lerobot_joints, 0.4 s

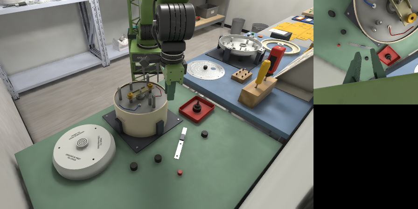R joints -4 33 97 0 50 88, 854 56 190, 0 -1 -100, -99 -12 0, 26. Torso joints 568. Base. Camera 1347 -14 585, -75 4 -66, 5 100 0
{"j1.pos": -4.1, "j2.pos": 33.2, "j3.pos": 97.3, "j4.pos": -0.4, "j5.pos": 49.7, "j6.pos": 87.7, "grip.pos": 25, "t1.pos": 568.3, "forward.pos": 0.0, "left.pos": 0.0, "turn_left.pos": 0.0}

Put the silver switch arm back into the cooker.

{"j1.pos": -7.7, "j2.pos": 38.0, "j3.pos": 95.6, "j4.pos": -0.3, "j5.pos": 46.6, "j6.pos": 54.6, "grip.pos": 25, "t1.pos": 568.2, "forward.pos": 0.1, "left.pos": -0.1, "turn_left.pos": 0.0}
